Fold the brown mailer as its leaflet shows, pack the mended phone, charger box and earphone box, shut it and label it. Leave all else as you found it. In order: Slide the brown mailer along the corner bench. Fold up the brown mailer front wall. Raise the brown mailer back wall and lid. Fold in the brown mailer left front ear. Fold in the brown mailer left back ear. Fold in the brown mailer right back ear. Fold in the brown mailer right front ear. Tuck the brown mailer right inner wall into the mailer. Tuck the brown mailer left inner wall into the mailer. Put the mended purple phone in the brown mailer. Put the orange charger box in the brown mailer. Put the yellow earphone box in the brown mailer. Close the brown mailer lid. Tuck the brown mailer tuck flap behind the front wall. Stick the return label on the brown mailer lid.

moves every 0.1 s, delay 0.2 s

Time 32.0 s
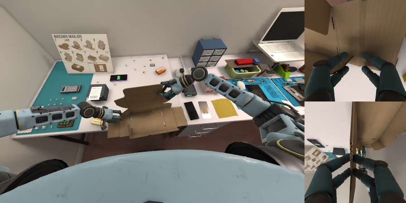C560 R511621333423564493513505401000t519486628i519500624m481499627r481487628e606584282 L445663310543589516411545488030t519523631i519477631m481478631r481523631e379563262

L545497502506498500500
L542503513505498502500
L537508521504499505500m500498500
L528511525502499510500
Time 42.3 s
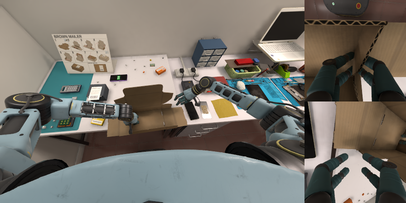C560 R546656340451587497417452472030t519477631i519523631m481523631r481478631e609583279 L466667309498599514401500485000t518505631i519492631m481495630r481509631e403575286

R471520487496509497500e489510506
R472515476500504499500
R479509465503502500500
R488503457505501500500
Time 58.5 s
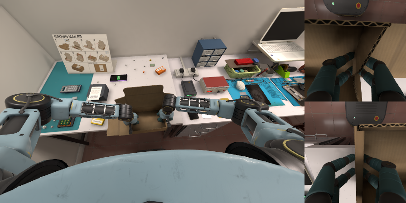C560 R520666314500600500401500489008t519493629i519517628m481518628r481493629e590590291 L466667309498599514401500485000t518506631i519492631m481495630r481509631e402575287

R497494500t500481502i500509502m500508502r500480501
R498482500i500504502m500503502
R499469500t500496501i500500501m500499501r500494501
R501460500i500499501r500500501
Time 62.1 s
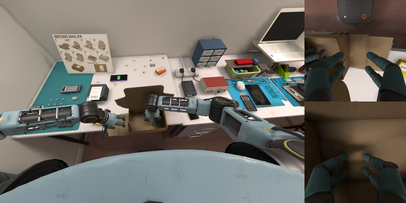C560 R500668316500600500401500489034t519475631i519524631m481525631r481474631e571595296 L447648296530595509405530491048t519532631i519468631m481468631r481532631e375559254

L463514479499501476500
Ri500502501 L463515480500501476500
L466515481500501477500
Rr500502500 L476510488501501483500
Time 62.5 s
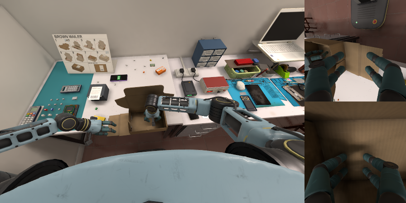C560 R499668316500600500401500489034t519475631i519524631m481525631r481474631e571595297 L436651290552585507415552491048t519532631i519468631m481467631r481532631e373556240

hold
Rt500501501m500500501 L497501499
hold
Rr500502501 L501500500
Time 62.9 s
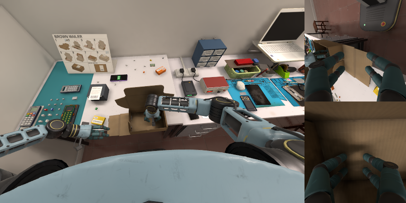C560 R500668316500600500401500489033t519475631i519525631m481525631r481474631e572595296 L429654286567574508426567492048t519532631i519468631m481467631r481532631e373556235

hold
Ri500502501 L500508500
L498524499500499500500
Rr500499500 L496538499
Rr500499500 L496545499
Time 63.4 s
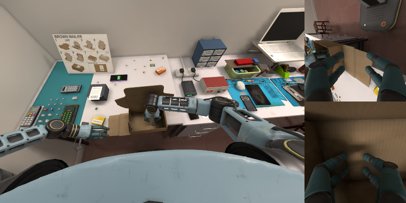C560 R500668316500600500401500489033t519475631i519525631m481525631r481476631e571595297 L429655286567574508426567492048t519532631i519468631m481467631r481532631e373556236

Ri500503501 L507538501
Rm500501501 L525524502
L533499504499500501500
L529470503497501501500
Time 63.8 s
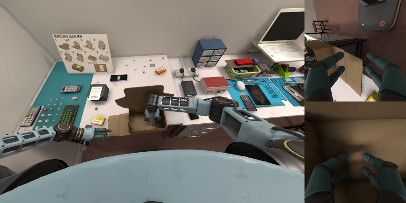C560 R500668316500600500401500489033t519475631i519524631m481525631r481475631e572595296 L429669285567574508427568492048t519532631i519468631m481467631r481532631e375564246

L520449504496501500500
L518439503495502499500
Ri500504501 L524439504494502499500
L533442505493503499500
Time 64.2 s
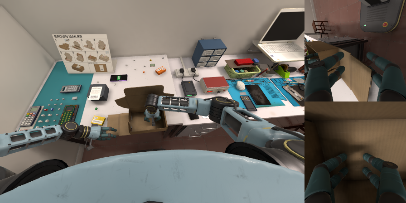C560 R499668316500600500401500489033t519475631i519524631m481525631r481475631e571595296 L437660287567574505426567490048t519532631i519468631m481467631r481533631e373559243

Rr500499500 L542449507493503500500
Rt500501500m500501500 L550457508493503499500
L556467508494502499500r500497499
L561477509494502499500
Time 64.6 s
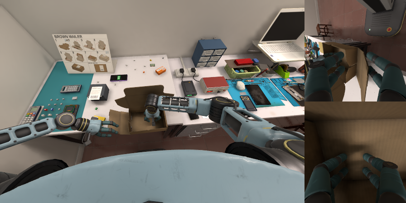C560 R500668316500600500401500489033t519475631i519524631m481525631r481475631e571595297 L448642288567574498426566487048t519532631i519468631m481467631r481535631e373556242

Rr500499500 L561490508
L559505508497501499500r500497499
Ri500505501 L551519506r500497500
L541529504
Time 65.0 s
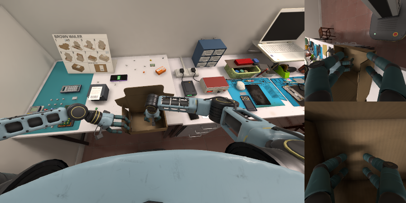C560 R499668316500600500401500489033t519475631i519525631m481525631r481475631e571595296 L467635291567574492426566485048t519532631i519468631m481467631r481533631e377559258

Rm500501501 L519521500
L489500494
L460483490501500500500
L441478489
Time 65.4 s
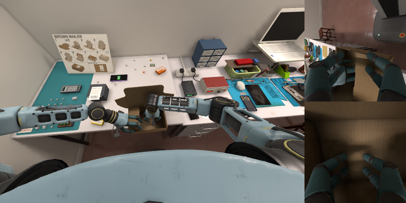C560 R499668315500600500401500489033t519475631i519525631m481525631r481475631e571595296 L478641292567573491426566484048t519532631i519468631m481467631r481531631e382563268

L433483492502500500500r500503501
Rr500498500 L429490496r500503501
L428497501502499500500
L428503505503499500500
